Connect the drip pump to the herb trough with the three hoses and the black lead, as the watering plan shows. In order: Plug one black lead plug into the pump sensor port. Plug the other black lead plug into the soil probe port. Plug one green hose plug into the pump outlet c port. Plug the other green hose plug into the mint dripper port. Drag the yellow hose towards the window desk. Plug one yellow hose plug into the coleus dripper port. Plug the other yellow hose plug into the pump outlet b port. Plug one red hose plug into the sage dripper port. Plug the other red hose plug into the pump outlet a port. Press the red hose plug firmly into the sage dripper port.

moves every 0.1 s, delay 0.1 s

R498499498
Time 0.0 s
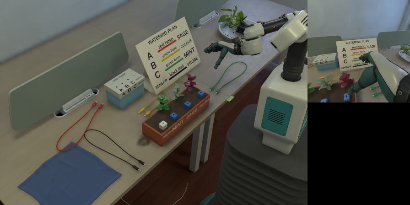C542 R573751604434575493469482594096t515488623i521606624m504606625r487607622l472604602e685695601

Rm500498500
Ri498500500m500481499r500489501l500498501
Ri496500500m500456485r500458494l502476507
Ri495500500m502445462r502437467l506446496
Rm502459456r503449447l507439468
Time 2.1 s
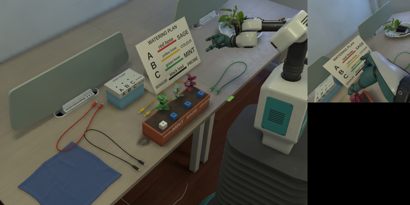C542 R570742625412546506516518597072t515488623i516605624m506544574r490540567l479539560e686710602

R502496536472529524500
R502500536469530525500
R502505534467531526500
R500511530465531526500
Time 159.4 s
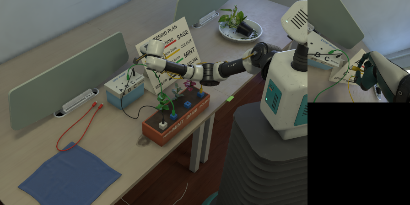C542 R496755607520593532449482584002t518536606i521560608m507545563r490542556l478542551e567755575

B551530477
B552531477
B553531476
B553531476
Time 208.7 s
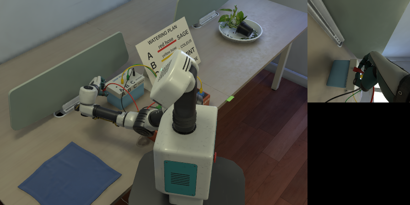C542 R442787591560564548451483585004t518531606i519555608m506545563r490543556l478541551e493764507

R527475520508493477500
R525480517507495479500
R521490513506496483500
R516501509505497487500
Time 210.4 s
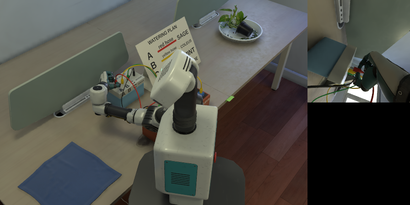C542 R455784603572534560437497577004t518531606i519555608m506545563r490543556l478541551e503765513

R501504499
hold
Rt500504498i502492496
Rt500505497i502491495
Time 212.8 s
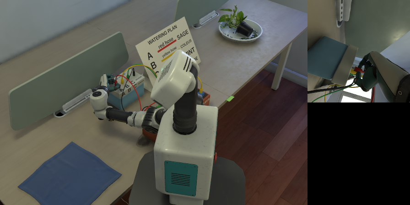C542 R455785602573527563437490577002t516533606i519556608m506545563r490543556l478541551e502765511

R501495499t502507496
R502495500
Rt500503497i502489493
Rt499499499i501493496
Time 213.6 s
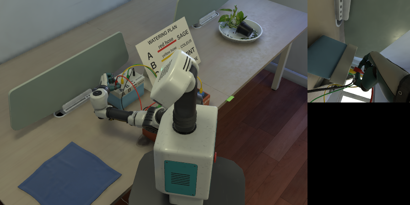C542 R455784602573527563437490577004t518531606i519555608m506545563r490543556l478541551e503765512

hold
hold
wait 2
R500497499498500494500t500502498i501494497
R499497499496500490500
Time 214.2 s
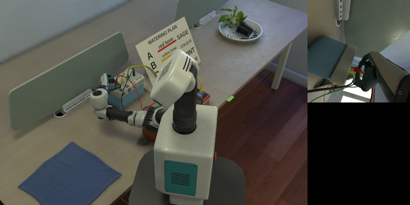C542 R455784602573527563437490577005t518530606i520555607m506545563r490543556l478541551e503765512

R499499499496500491500
R500502498
R501503498
R501503499
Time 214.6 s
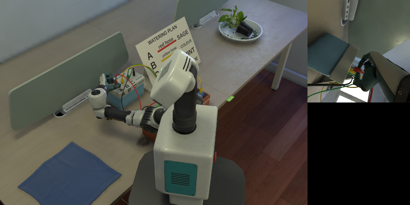C542 R455784602575522562436500577004t518531606i520555608m506545563r490543556l478541551e500765511

R501502499
Rt500504498i500493496
Rt501505497i500491495
Rt501506497i501490495
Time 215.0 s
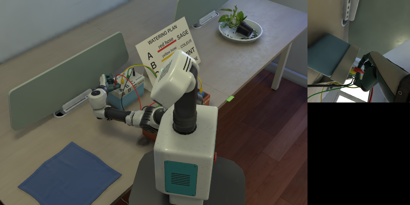C542 R455785602575522562436499577004t517531606i520555608m506545563r490543556l478541551e500765511

Rt502507496i503488493
R501500498t502508495i503486491
R501497498
R501496499
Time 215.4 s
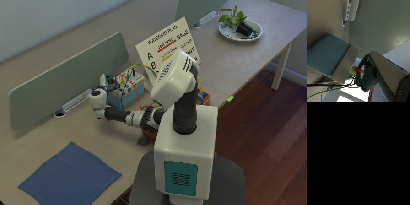C542 R455785602575522562436500577003t517533606i518556608m506545563r490543556l478541551e500765511

R501496501i503486492
R501498501t500503497i502490494
Rt499499498i501493496
R501500499i502492495
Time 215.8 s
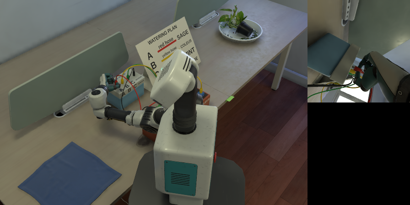C542 R455785603575522562436500577003t519533606i518556609m506545563r490543556l478541551e500765511

R501501499
R501502499t499502499i501493496
hold
Rt500503499
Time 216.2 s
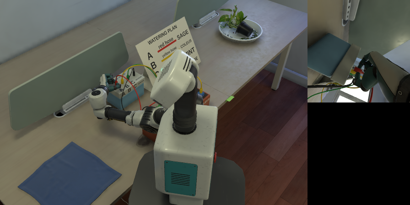C542 R455785603575522562436500577005t518530605i519555608m506545563r490543556l478541551e500765511

Rt500504498i501492496
Rt500506497i502491495
Rt501509495i503487492
R501503498t502515491i505481486m500500501r500500501
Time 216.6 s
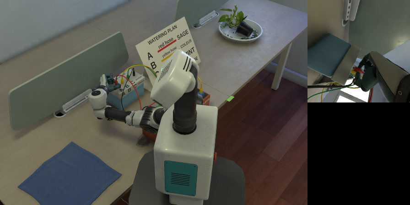C542 R455786603575522562436500577003t517532606i519556608m506545563r490543556l478541551e500765511

R502507497t502517489i505479484
R503510496
R503511496r500500499
R503512496t503515491m500500499
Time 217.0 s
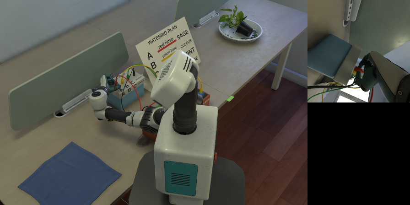C542 R455787603575522562436499577002t517534605i518556608m506545563r490543556l478541551e500765511

R503512497
R503511497t503515490
R504509496
hold
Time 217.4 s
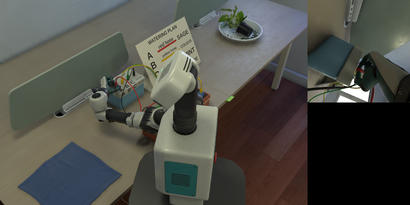C542 R455788602575522563436498577001t517535605i518557608m506545562r490543556l478541551e500765511

R504508497499500499500
hold
hold
R502501498t503512492i505480486
R501495499t502511493i504481487
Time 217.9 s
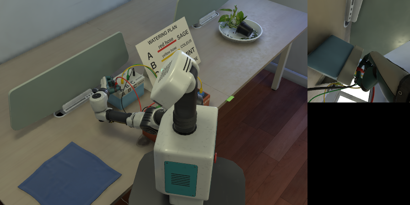C542 R455788602575522563436498577001t517535605i518557608m506545562r490543556l478541551e500765511

R501494499t502510494i504482489
Rt501509494i504483489
Rt500505496i503487492l500501500
hold
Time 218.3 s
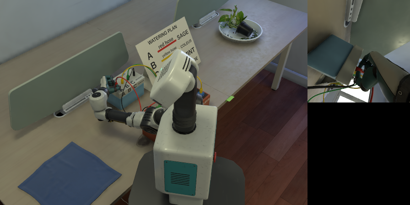C542 R455788602575522562436500577002t519534605i518557608m506545562r490543556l478541551e501765511

Rt499507496i503486492
Rt500503499i502492496
Rt499500500i500499500l500499500
Rt500498500i500502500
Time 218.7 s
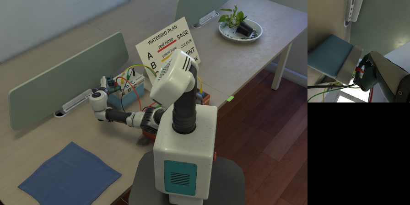C542 R455788602575522563436500577003t519534606i519558609m506545562r490543556l478542551e501765511

Rt500496501i499503499
Rt499491500i499511498m500499503r500499502l501500501
Rt498490501i498511498m500499507r500498506l501498505
Rt498496500i499507500m500498507r500499504l501499504
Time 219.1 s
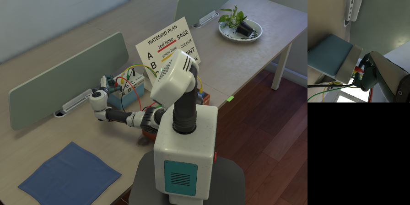C542 R456787602575522563436499577013t518527606i517565608m506544564r490542557l478541551e501765511

Rt499501500i500501500m500500506r500497504l501498504
R496498495m500500505r500499505l501499504
R489497489
R479496481i500499500m500500503l500500503
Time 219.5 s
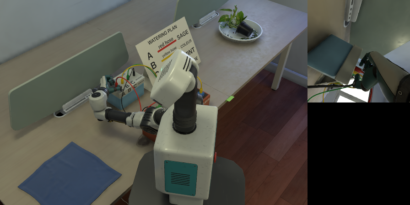C542 R454787601575522563436500577015t517526607i517569608m506543572r490540563l479539557e501765511

R470495473r500500502
R468484470
R473465472
R489453473
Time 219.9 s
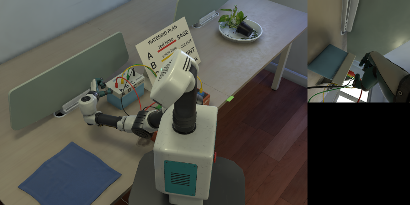C542 R443784592575522563436500577015t517526606i517568608m506543574r490540566l479539559e492765505

R509457471501501499500
R526468468
R534473466
R538473464501501499500
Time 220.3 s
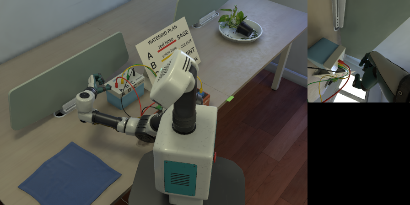C542 R447768580575521563436499577015t517526606i517568608m506543574r490540566l479539559e496768502

R539470462
R540466460501501500500
R541464460
R540467462500500500500
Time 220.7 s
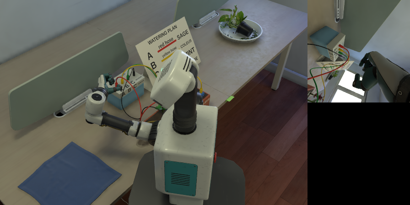C542 R462757566575521563436499577015t517526606i517568608m506543574r490540566l479539559e509774499

R536474469499500500500
R526484479
R513492489
hold
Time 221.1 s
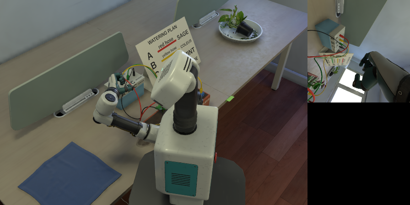C542 R474748555574522563435499576015t517526606i517568608m506543574r490540566l479539559e517777497

hold
hold
hold
hold
hold
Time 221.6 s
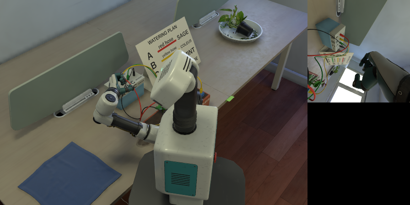C542 R474748555575522563436499577015t517526606i517568608m506543574r490540566l479539559e517777496

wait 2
B499499500
B495497500
R500499499 B488493500
B482490500
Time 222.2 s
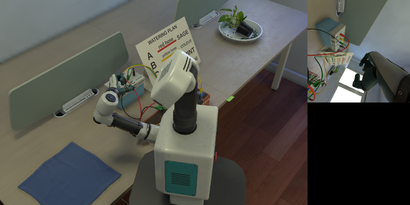C542 R475748555575521563436499577015t517526606i517568608m506543574r490540566l479539559e518777497

B476486500
B470483500
B465480500
B461477500
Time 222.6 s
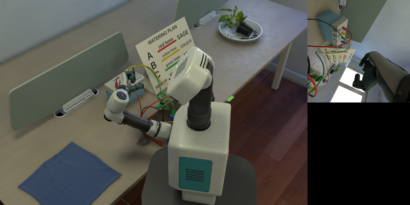C542 R487748559575521563436499577015t517526606i517568608m506543574r490540566l479539559e529777500

B458476501
B455474501
B452473500
B452472500
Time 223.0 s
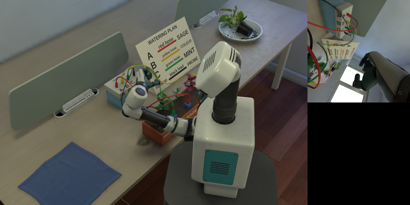C542 R506748565575521563436499577015t517526606i517568608m506543574r490540566l479539559e547777506

B452472500
B452472501
B453473500
B457475500
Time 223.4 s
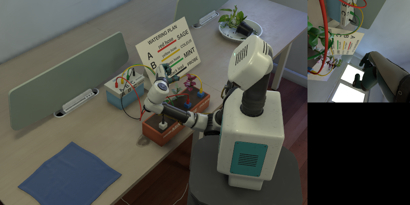C542 R528748573575522563436499577015t517526606i517568608m506543574r490540566l479539559e569777513

B460477500
B464480501
B468482500
B473485500
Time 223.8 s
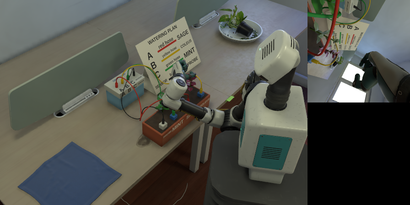C542 R546748578575522563436499577015t517526606i517568608m506543574r490540566l479539559e587777519

B480488500
B486491500
B492495500
hold
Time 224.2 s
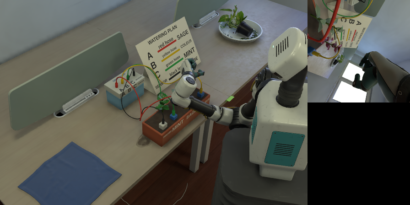C542 R555748581575522563436499577015t517526606i517568608m506543574r490540566l479539559e597777522

hold
hold
hold
hold
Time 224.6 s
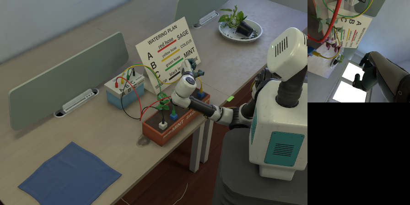C542 R554748581575521563436499577015t517526606i517568608m506543574r490540566l479539559e598777522

hold
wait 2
R500498498
R500498497
R500498497
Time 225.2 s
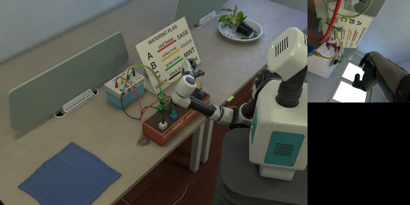C542 R554748581575521563436499577015t517526606i517568608m506543574r490540566l479539559e598777523

R500498496
hold
hold
hold
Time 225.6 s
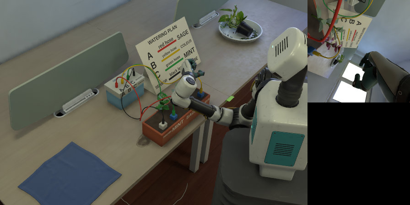C542 R554748580575522563436499577015t517526606i517568608m506543574r490540566l479539559e598777522

hold
B495499497
B490499494
B489499494
hold
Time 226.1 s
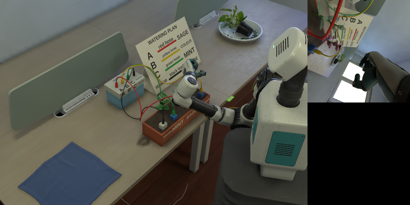C542 R558748581575521562437499577015t517526606i517568608m506543574r490540566l479539559e600777522

hold
hold
hold
hold
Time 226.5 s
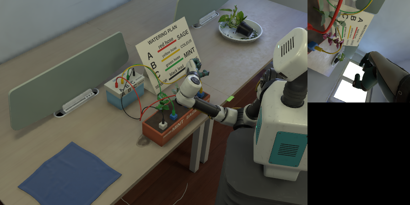C542 R559748581576521562437499577015t517526606i517568608m506543574r490540566l479539559e602777521

hold
hold
hold
hold
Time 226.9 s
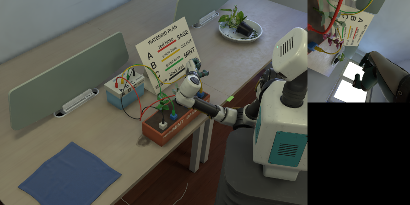C542 R560748581576522562437499577015t517526606i517568608m506543574r490540566l479539559e602777522

hold
R499500500502497500500
R498502500505493500500
R499505498507488501500
R501507494507483501500
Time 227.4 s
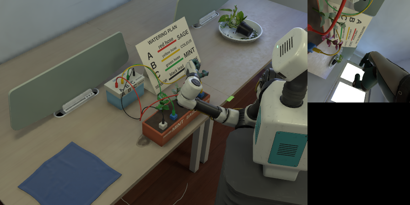C542 R559749581572519567432496574015t517526606i517568608m506543574r490540566l479539559e604778521

R505512489506479500500
R508516484505476498500
R510521479502475496500
R511525476500475493500
